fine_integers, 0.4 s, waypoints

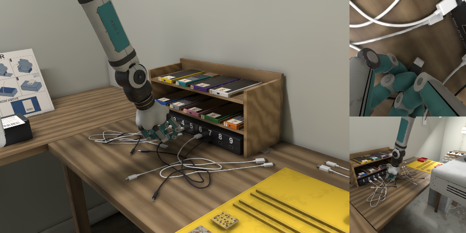R 605 107 19, 39 8 -92, 19 -98 0, 14, tips 0 -15 133, -21 6 91, 9 13 131, 14 1 116, 11 -10 115. Base. Camera 159 -779 459, 45 82 -34, 86 -50 -7
60451,10691,1910,-30249,-2836,-6184,1358,0,-1475,13337,-2089,644,9108,868,1323,13141,1378,60,11600,1053,-1023,11546,0,0,0

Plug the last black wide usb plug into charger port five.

60115,10697,1938,-29985,-2485,-6527,0,0,-1137,13083,-2029,625,9378,553,782,12687,1308,-484,11085,1296,-494,11056,-5,-3,-1
